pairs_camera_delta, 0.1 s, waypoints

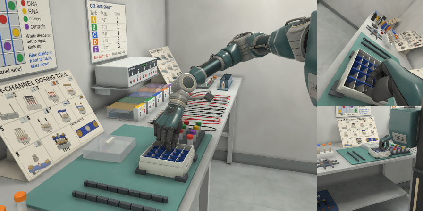R 40 139 887, -4 98 21, -49 17 -85, 2, tips 16 34 124, 16 59 125, 7 44 74, -10 40 66, -21 39 59. Camera 439, -2 -96 -28

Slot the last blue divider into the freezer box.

position x=+2 y=+2 z=+2 rotation rx=-0.3 ry=-0.1 rz=+0.1 grip=+16 thumb thumb_x=-2 thumb_y=-13 thumb_z=+2 index index_x=-1 index_y=+6 index_z=+1 middle middle_x=+0 middle_y=+0 middle_z=+0 ring ring_x=+0 ring_y=+0 ring_z=-2 little little_x=+0 little_y=+0 little_z=+0
